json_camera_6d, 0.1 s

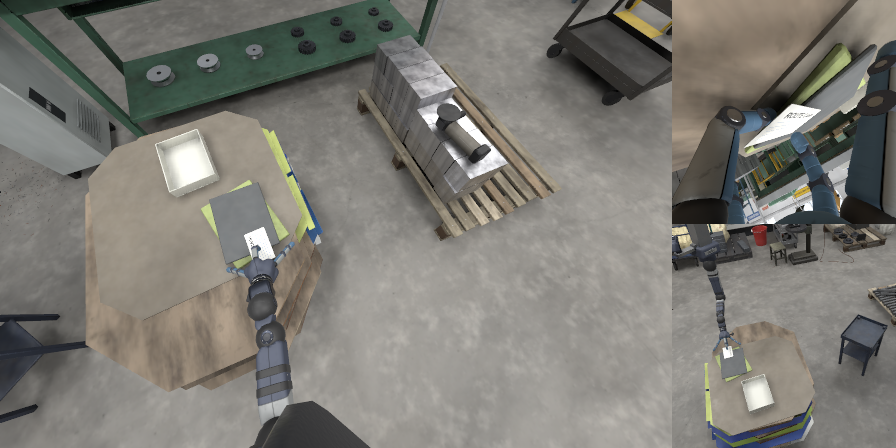R -262 109 785, -30 -41 86, -26 -84 -48, 30, tips 0 -23 147, 112 0 131, 0 23 147, -112 0 131. Base. Camera 1285, 0 -36 -93
{"arm": {"position": [-0.262, 0.109, 0.785], "rotation": [-0.917, 0.372, -0.146, -0.262, -0.835, -0.484], "gripper": 0.030, "thumb": [0.000, -0.023, 0.147], "index": [0.112, 0.000, 0.131], "middle": [0.000, 0.023, 0.147], "ring": [-0.112, 0.000, 0.131]}, "base": [0.000, 0.000, 0.000]}

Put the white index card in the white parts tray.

{"arm": {"position": [-0.263, 0.105, 0.787], "rotation": [-0.917, 0.372, -0.147, -0.262, -0.835, -0.483], "gripper": 0.030, "thumb": [0.000, -0.024, 0.147], "index": [0.115, 0.000, 0.128], "middle": [0.000, 0.023, 0.146], "ring": [-0.115, 0.000, 0.128]}, "base": [0.000, 0.000, 0.000]}
